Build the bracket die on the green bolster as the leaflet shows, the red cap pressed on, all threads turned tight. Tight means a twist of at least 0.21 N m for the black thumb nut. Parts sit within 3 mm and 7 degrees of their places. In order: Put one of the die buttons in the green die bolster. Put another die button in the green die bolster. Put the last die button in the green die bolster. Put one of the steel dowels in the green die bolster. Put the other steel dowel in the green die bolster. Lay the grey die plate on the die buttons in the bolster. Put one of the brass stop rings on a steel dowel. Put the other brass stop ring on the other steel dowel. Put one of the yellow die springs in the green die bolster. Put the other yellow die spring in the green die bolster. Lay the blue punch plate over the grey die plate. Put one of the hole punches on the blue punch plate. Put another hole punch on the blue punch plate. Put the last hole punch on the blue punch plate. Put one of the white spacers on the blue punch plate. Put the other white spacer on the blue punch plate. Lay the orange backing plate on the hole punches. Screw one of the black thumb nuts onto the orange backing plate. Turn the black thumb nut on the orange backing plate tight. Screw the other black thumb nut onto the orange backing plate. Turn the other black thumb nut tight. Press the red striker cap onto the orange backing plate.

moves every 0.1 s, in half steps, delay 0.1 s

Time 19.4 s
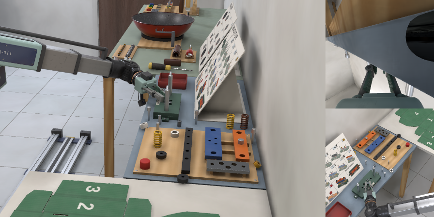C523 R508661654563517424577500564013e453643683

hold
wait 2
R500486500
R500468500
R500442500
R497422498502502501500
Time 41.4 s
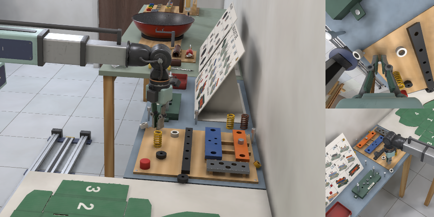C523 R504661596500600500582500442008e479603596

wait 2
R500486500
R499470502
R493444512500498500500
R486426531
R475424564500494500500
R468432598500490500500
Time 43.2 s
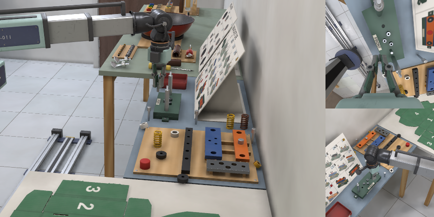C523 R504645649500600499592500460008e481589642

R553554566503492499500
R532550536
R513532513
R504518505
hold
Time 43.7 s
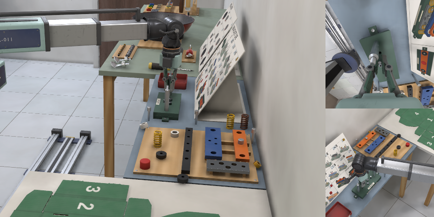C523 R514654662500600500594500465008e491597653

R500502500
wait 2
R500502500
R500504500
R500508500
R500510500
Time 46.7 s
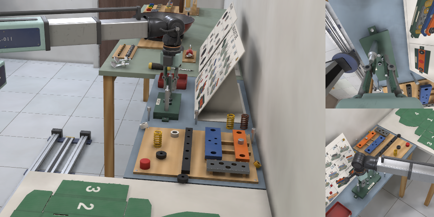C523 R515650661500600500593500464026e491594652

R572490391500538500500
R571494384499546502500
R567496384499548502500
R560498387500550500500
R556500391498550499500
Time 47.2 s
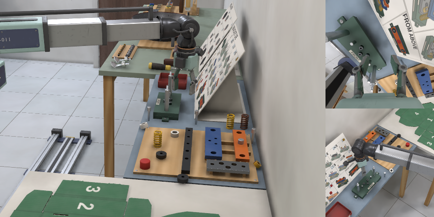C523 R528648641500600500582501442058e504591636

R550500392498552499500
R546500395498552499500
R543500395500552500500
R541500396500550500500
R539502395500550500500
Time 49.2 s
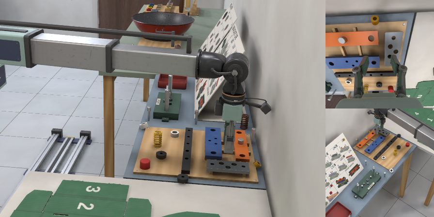C523 R554652543500600501490501400058e530595549

R497524470
hold
hold
hold
hold
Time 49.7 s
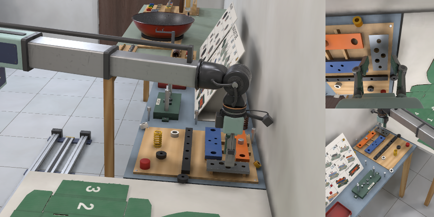C523 R554656535500600500491500400058e530599542

R500506500
R499512502
R499524502
R500530500
R500530500
R500526500
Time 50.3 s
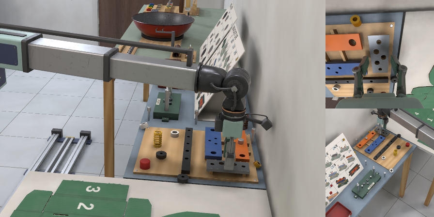C523 R553660535500600500491500400058e529601542

R500518500
hold
hold
hold
R500500500500500500480
hold
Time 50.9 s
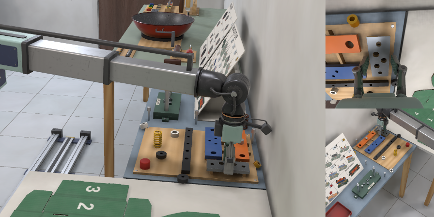C523 R554662535500600500491500400058e529604542

hold
hold
hold
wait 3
R500486500
R500468500
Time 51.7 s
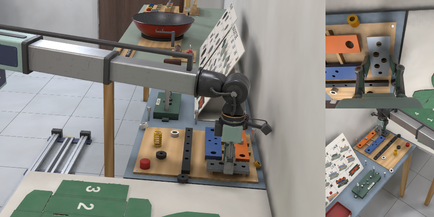C523 R554662535500600500491500400050e529604542

R499434502500504500500
R498400508500508500500
R494374522500516500500
R488362539500524500500
R477366564500532500500
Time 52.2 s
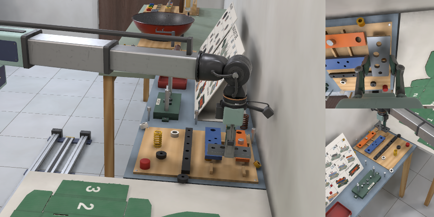C523 R553647537500600500486500401050e529593543

R470378583500538500500
R463394602500542500500
R460408614500544500500
R458424622500546500500
R456436625500548500500
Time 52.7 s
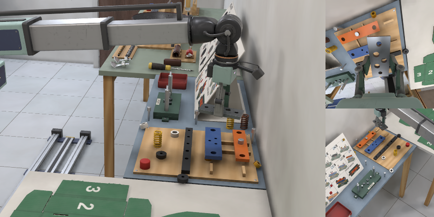C523 R547625555500600500460500408050e523573557

R456448625500550500500
R456456628500550500500
R456464628500550500500
R457470626500550500500
R456476625502552501500
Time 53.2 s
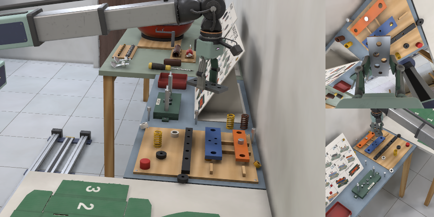C523 R538616579500600499432500427050e514564579

R455482627502552501500
R455488627502552501500
R455492630500550500500
R454498632500550500500
R454504636500550500500
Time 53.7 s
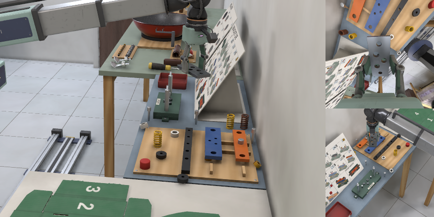C523 R530614604500600500411500454050e506562601

R453512638500550500500
R452518639500548500500
R452528639501546498500
R451540637503544499500
R454558629503542499500
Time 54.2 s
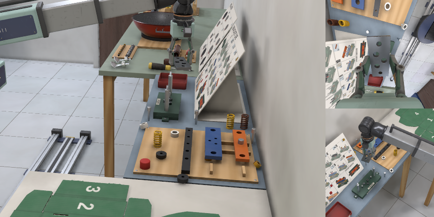C523 R520617631500600499401500486050e497564625

R458578617502538501500
R469602589500530500500
R480620558500520500500
R489630529500512500500
R495628511
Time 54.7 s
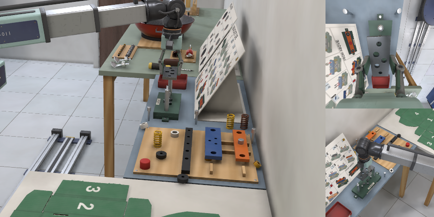C523 R513636650500600500400500508050e490579643

R498604503
R497574501
R498540499
hold
hold
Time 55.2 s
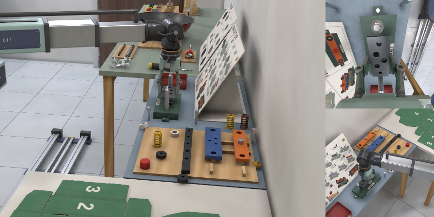C523 R513653651500600500400500509050e489596644

hold
R500498500
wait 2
R500500500
R500504500
R500508500501500498500
R500510500
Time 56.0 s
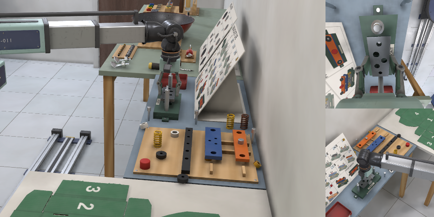C523 R513654651500600500400500509050e489597644

R498510499
R498510499
R500510500
R500510500
R500510500
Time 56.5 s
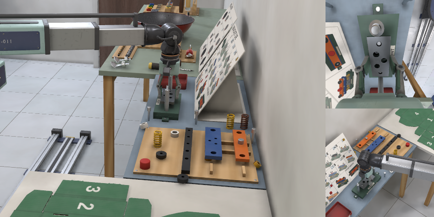C523 R513657651501600500400501509050e489599644

R500512500
R500512500
R500512500
R499512502
R499510502
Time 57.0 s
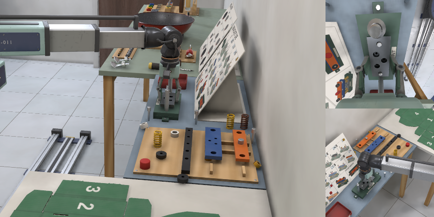C523 R513659651501600500400501509050e489601644

R500506500
R500502500
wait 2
R498500499500500500510
R498500499500500500507
hold
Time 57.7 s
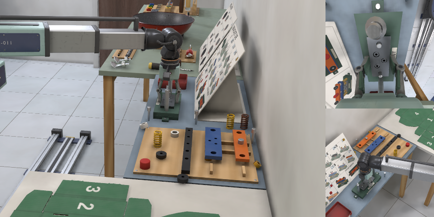C523 R513661651501600500400501509050e489603644

hold
hold
hold
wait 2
R500488500
R500472500
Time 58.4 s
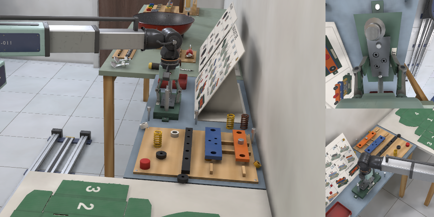C523 R513661651501600500400501509057e489603644

R500444500
R499426497
R498428480
R496444457502500501506
R496466422
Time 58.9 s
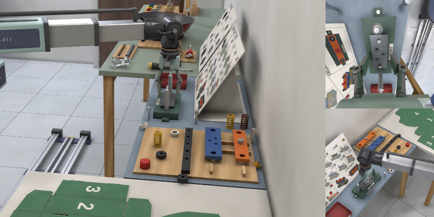C523 R513650650501600500400501509057e489594643

R499480391
R506490368
R514494359
R525498356
R534498357
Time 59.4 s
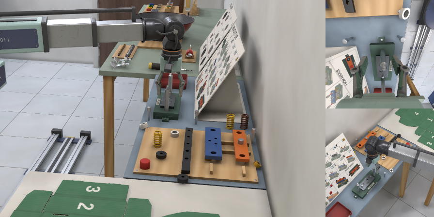C523 R514646628500600501400500509063e489590625

R543500357
R551502360497500501500
R560504365
R567506368
R578508374
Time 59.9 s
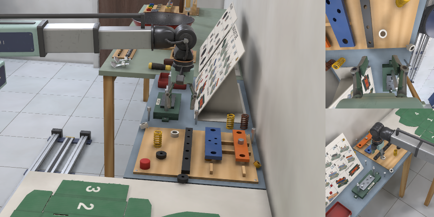C523 R523646601500600501400500509063e497590602

R584510378
R591512387
R593518395
R582526417
R566536439
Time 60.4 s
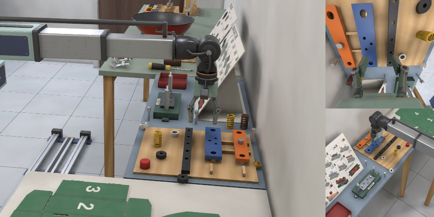C523 R540649578500600500400500509063e514592582

R541542464
R521540485
R508530495
hold
R500506500
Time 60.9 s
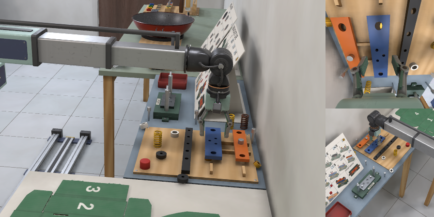C523 R547656572500600500400500509063e522598575

hold
hold
R500506500
R500512500
R498524499
R498532499
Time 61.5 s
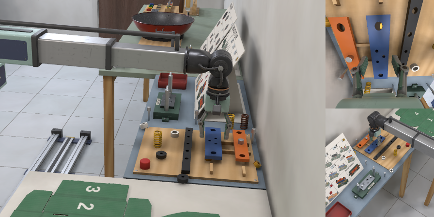C523 R547657572500600500400500509063e522600575

R498532499
R500528500
R500518500
R500510500
hold
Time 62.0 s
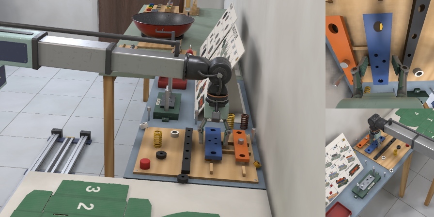C523 R547663572500600500400500509063e522604575

R500502500500500500473
hold
hold
hold
hold
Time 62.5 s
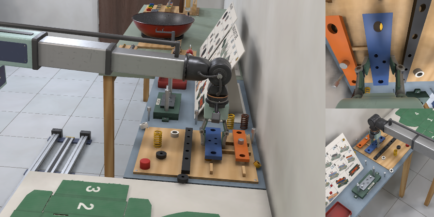C523 R547663572500600500400500509050e522605575

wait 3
R500496500
R502492501
R504490500500492500500
R510490499500484500500
R513490498500478500500
R515492498500476500500
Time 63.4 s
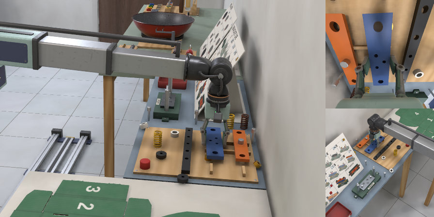C523 R548663572500600500400500504050e523605575

R515494498500476500500
R515494498500476500500
R510496499500482500500
R507500500
R502502501
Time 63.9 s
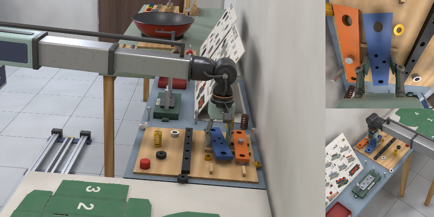C523 R551663571499600500401499489050e526605574

hold
hold
R500500500500500500510
R500502500500500500507
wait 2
R500500500
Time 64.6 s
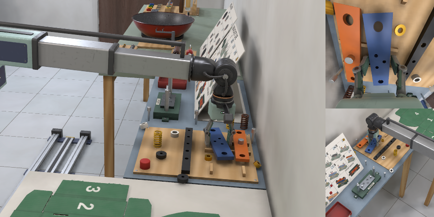C523 R551663571500600500401500488057e526605574

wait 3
R500486500
R498468499
R498436496
R495412492500498500478
R489408477500482500500
